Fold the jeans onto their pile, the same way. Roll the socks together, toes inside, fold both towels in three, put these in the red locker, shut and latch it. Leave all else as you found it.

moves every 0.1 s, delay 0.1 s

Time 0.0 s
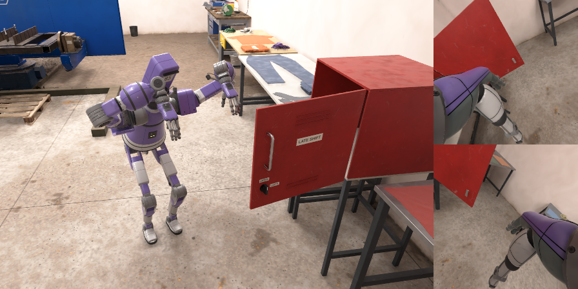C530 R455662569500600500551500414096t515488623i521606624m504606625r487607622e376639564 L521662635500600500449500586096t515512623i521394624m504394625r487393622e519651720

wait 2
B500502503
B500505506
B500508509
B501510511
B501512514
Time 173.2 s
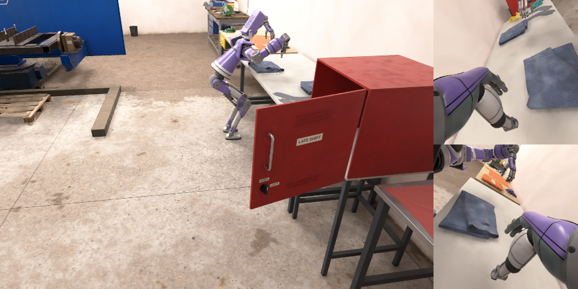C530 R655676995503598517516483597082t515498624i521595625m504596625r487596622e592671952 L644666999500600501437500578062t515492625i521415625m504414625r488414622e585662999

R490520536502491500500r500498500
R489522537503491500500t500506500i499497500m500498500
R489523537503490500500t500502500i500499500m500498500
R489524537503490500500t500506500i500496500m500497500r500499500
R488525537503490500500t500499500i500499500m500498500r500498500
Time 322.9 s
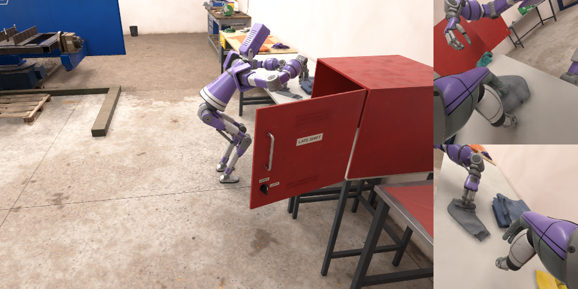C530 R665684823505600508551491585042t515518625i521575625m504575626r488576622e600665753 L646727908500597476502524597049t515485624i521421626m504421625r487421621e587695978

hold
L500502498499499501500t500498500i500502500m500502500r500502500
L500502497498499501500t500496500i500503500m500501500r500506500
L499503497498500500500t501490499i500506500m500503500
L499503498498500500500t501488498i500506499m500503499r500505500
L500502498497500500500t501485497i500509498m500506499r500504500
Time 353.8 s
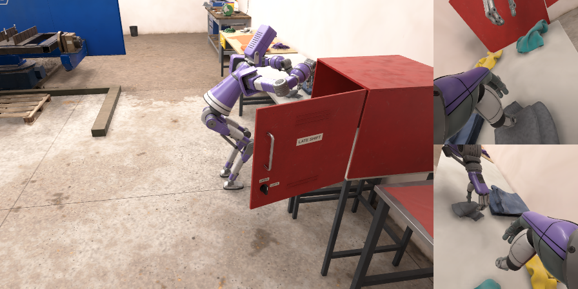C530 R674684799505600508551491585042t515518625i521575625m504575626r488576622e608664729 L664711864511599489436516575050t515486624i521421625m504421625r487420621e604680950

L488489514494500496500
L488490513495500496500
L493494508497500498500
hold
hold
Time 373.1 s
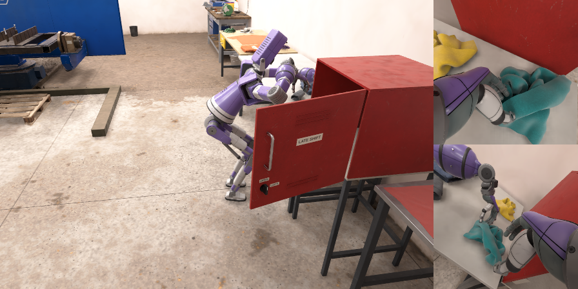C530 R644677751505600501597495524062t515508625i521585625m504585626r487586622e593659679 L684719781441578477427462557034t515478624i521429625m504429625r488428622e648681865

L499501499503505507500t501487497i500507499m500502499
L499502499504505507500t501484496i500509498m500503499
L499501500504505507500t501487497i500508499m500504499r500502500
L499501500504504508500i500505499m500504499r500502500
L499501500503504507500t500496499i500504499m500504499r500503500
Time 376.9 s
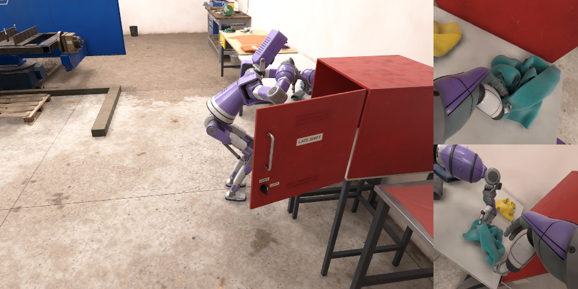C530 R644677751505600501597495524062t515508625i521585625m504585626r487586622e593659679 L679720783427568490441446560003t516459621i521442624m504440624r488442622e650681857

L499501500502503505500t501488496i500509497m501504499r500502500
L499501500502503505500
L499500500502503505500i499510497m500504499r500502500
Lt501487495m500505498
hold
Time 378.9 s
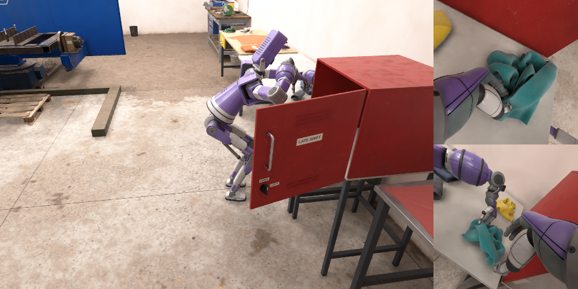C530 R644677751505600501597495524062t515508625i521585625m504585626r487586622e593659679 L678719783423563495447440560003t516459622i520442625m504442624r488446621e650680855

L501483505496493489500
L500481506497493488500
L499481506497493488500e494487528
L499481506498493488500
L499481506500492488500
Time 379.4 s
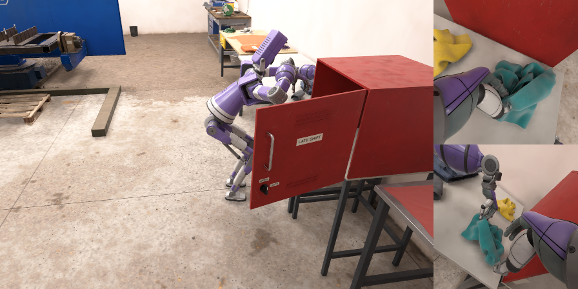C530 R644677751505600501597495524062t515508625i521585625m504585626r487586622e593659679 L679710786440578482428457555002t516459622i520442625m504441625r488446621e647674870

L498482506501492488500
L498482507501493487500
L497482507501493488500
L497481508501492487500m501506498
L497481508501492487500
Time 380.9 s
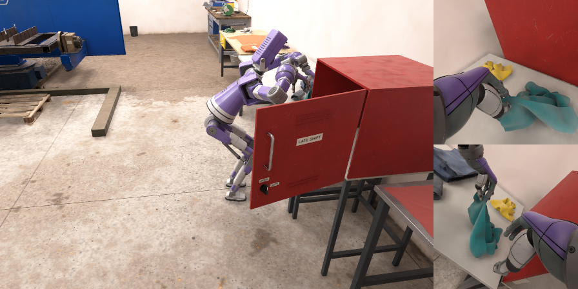C530 R644677751505600501597495524062t515508625i521585625m504585626r487586622e593659679 L678689795492597476404499527002t516458622i522441626m504441626r488447621e639659885

L500500500
hold
hold
hold
hold
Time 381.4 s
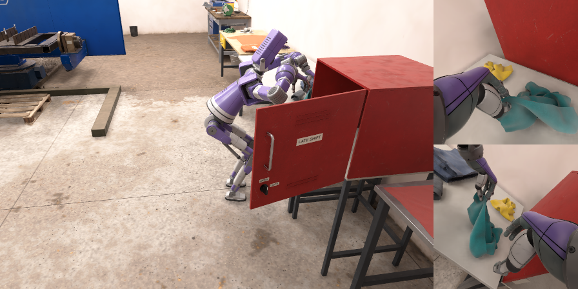C530 R644677751505600501597495524062t515508625i521585625m504585626r487586622e593659679 L678689795493597475404500527002t516458622i522441626m504441626r488447621e639659885

hold
hold
hold
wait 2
R500496500 L500496500e502503498
R499491500e506499501 L500491500e503504497
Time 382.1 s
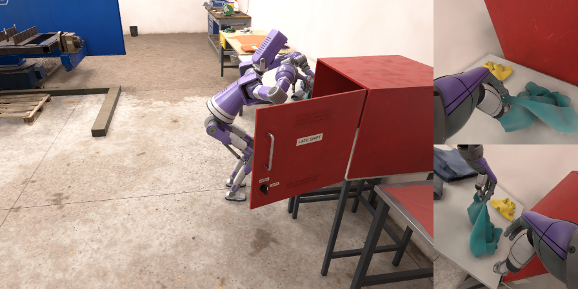C530 R644677751505600501597495524062t515508625i521585625m504585626r487586622e593659679 L678689795493597476404500527002t516458622i522441626m504441626r488447621e639660885

R499485500e508496502 L500485500e502501496
R500482500500500500500e506491502 L500480500e501496496
R500476500e505485503 L499476500e501492495
R500472500e508484505 L499472500e501490494
R500476500e506486504 L500476500e500490494
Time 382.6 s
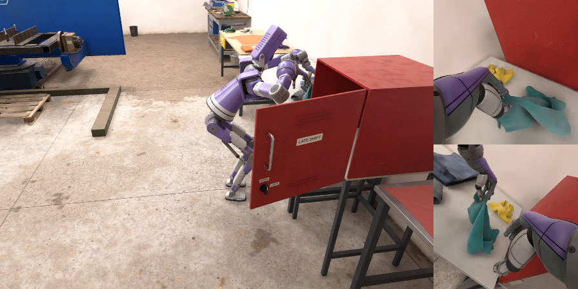C530 R643666751506600501597494524062t515508625i521585625m504585626r487586622e597653681 L678679795493597475404500528002t516458622i522441626m504441626r488447621e640657883

R500480500e504486502 L500480499e500488496
R500480500e502484502 L500480500500500499500e498485498
R500479500e502483502 L500478500e499486497
R500479500500500499500e502483502 L500478500e499486496
R500479500e502483502 L501478500e499485496
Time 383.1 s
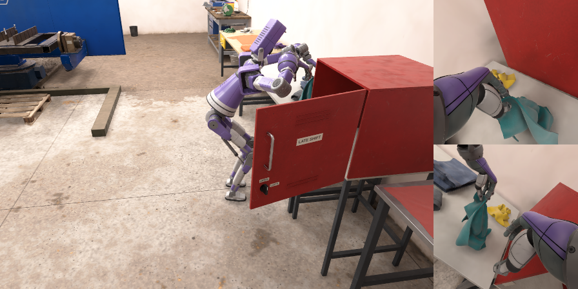C530 R644654751506600501597494524062t515508625i521585625m504585626r487586622e599645682 L678667795494597475404501527002t516458622i522441626m504441626r488447621e640650881

R500477500e502481502 L500477500e499483497
R500479500e502482502 L500479500e499485497
R499479500e502482502 L500479500e499485497
R500480500e501483502 L500479500e498484497
R500479500e501482502 L500479500e498484497
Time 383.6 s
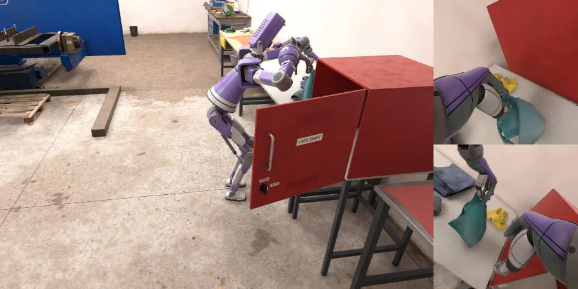C530 R643643751506600501597493524062t515508625i521585625m504585626r487586622e599636683 L678655795494597475404501527002t516458622i522441626m504441626r488447621e639641879

R500479500e501482502 L500478500e498484496
R500480500e500483502 L499480500e498485496
R500481500e500483502 L500481500e497485497
R500481500e499483502 L500481500e497486497
R500484500e499485502 L500484500e497488496
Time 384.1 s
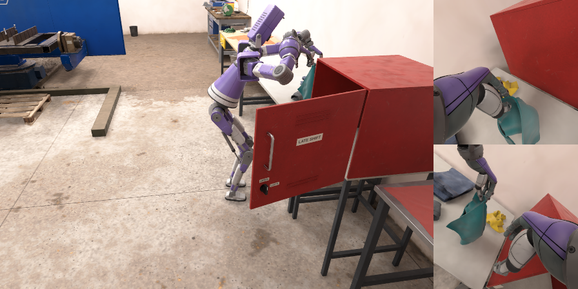C530 R643632751506600501597494524062t515508625i521585625m504585626r487586622e599626684 L678644795494597475404501527002t516458622i522441626m504441626r488447621e638633877

R500485500e500487503 L500485500e496490496
R501488500e497487502 L501488500e495490496
R501495500500500501500e498493501 L501495500500500501500e496497496
R501500500e501500502 L501501500e498504496
hold
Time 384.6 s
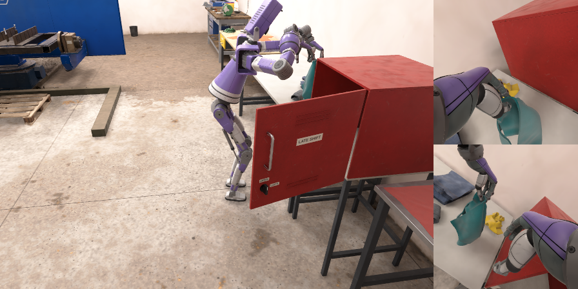C530 R644627751505600501597495524062t515508625i521585625m504585626r487586622e599622685 L678639795493597475404500527002t516458622i522441626m504441626r488447621e636631875

hold
hold
hold
hold
hold
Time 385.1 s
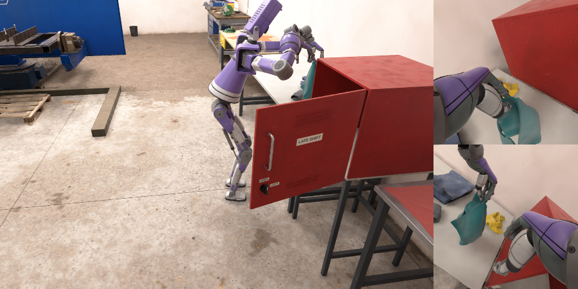C530 R644627751505600501597495524062t515508625i521585625m504585626r487586622e599622685 L678639795493597475404500527002t516458622i522441626m504441626r488447621e636631875

hold
hold
hold
hold
hold
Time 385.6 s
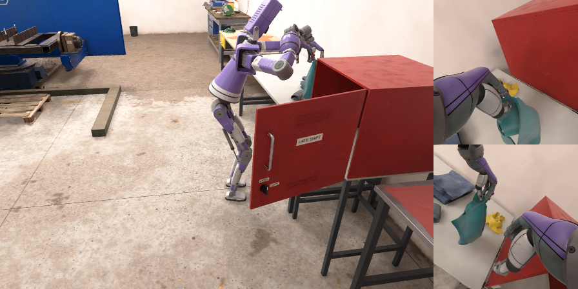C530 R644627751505600501597494524062t515508625i521585625m504585626r487586622e599622685 L678639795493597475404500527002t516458622i522441626m504441626r488447621e636631875

hold
hold
hold
hold
hold
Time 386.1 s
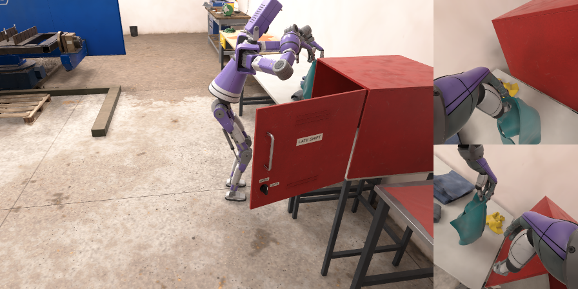C530 R644627751505600501597494524062t515508625i521585625m504585626r487586622e599622685 L678639795493597475404500527002t516458622i522441626m504441626r488447621e636631875

hold
hold
hold
hold
hold
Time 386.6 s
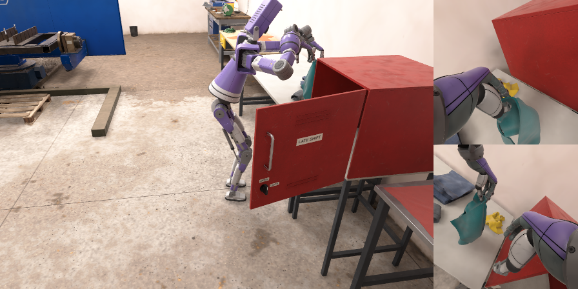C530 R644627751505600501597494524062t515508625i521585625m504585626r487586622e599622685 L678639795493597475404500527002t516458622i522441626m504441626r488447621e636631875

hold
hold
hold
hold
hold
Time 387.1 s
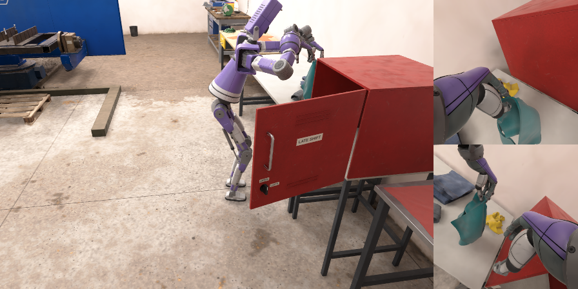C530 R644627751505600501597494524062t515508625i521585625m504585626r487586622e599622685 L678639795493597475404500527002t516458622i522441626m504441626r488447621e636631875

hold
hold
hold
hold
hold
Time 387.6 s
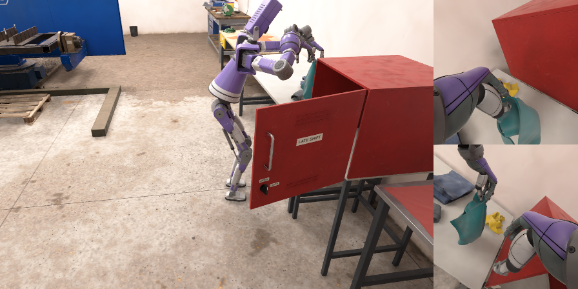C530 R644627751505600501597494524062t515508625i521585625m504585626r487586622e599622685 L678639795493597475404500527002t516458622i522441626m504441626r488447621e636631875

hold
hold
hold
hold
hold
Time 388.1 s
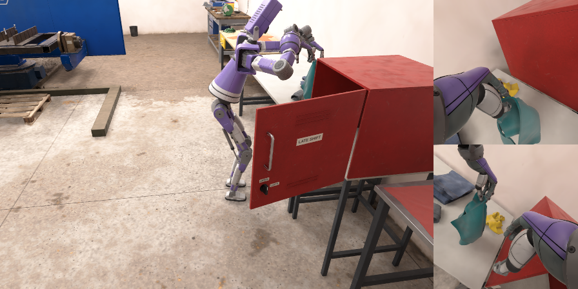C530 R644627751505600501597494524062t515508625i521585625m504585626r487586622e599622685 L678639795493597475404500527002t516458622i522441626m504441626r488447621e636631875

hold
hold
hold
hold
hold
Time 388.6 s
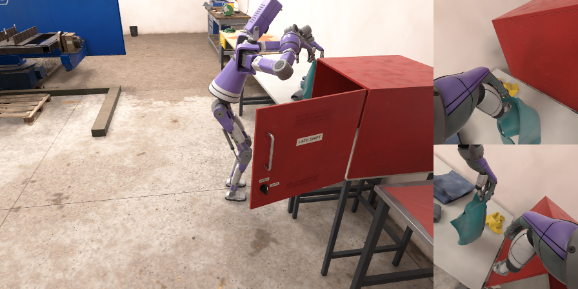C530 R644627751505600501597494524062t515508625i521585625m504585626r487586622e599622685 L678639795493597475404500527002t516458622i522441626m504441626r488447621e636631875

hold
hold
hold
hold
hold
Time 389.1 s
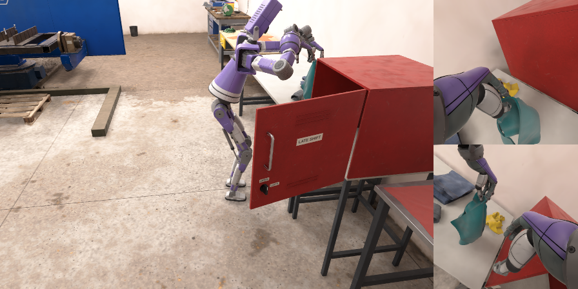C530 R644627751505600501597494524062t515508625i521585625m504585626r487586622e599622685 L678639795493597475404500527002t516458622i522441626m504441626r488447621e636631875

hold
hold
hold
hold
hold
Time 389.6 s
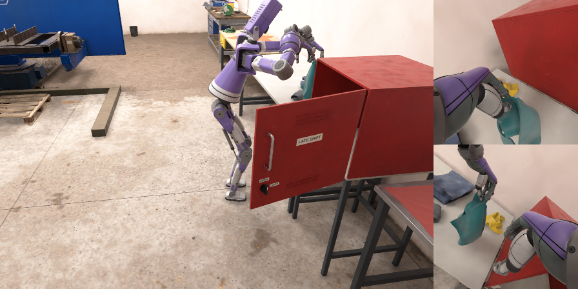C530 R644627751505600501597494524062t515508625i521585625m504585626r487586622e599622685 L678639795493597475404500527002t516458622i522441626m504441626r488447621e636631875

hold
hold
hold
hold
hold
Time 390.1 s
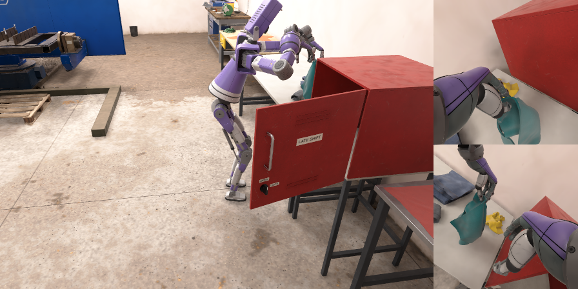C530 R644627751505600501597494524062t515508625i521585625m504585626r487586622e599622685 L678639795493597475404500527002t516458622i522441626m504441626r488447621e636631875

hold
hold
hold
hold
hold
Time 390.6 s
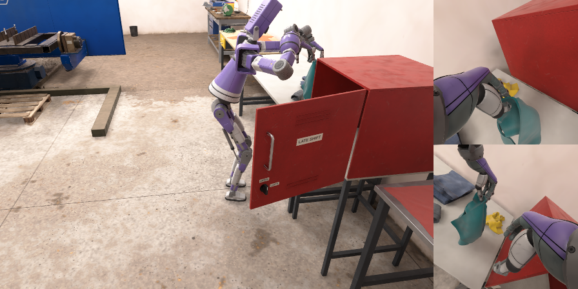C530 R644627751505600501597494524062t515508625i521585625m504585626r487586622e599622685 L678639795493597475404500527002t516458622i522441626m504441626r488447621e636631875

hold
hold
hold
hold
hold
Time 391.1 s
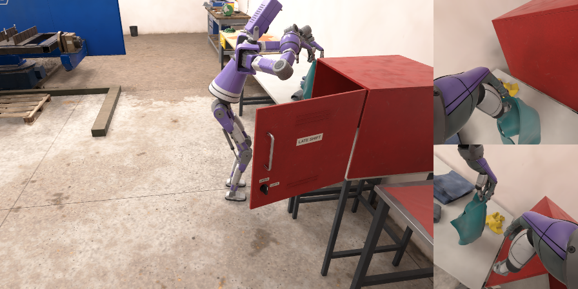C530 R644627751505600501597494524062t515508625i521585625m504585626r487586622e599622685 L678639795493597475404500527002t516458622i522441626m504441626r488447621e636631875

hold
hold
hold
hold
hold
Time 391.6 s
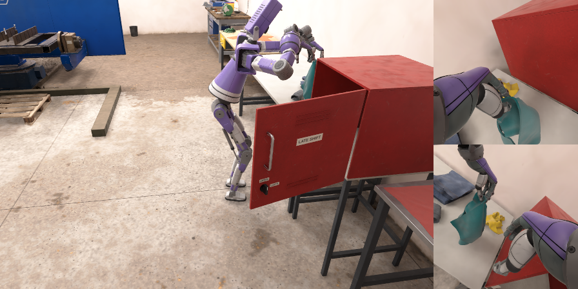C530 R644627751505600501597494524062t515508625i521585625m504585626r487586622e599622685 L678639795493597475404500527002t516458622i522441626m504441626r488447621e636631875

hold
hold
hold
hold
hold
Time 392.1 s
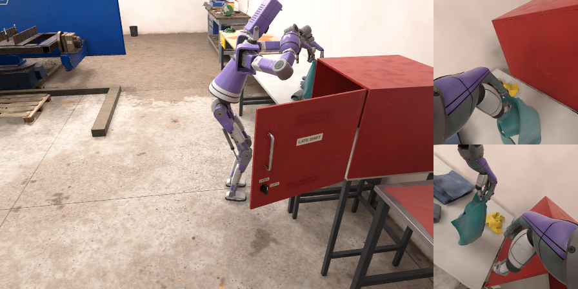C530 R644627751505600501597494524062t515508625i521585625m504585626r487586622e599622685 L678639795493597475404500527002t516458622i522441626m504441626r488447621e636631875

hold
hold
hold
hold
hold
